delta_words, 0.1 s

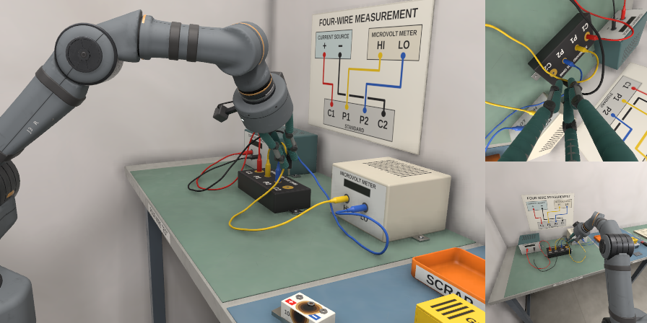R 93 218 905, 33 75 57, -56 -34 76, 14. Base. Camera 333, 0 24 97, 100 0 0

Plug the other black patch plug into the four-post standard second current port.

R down 14 away 1 tipaway 0 close 14
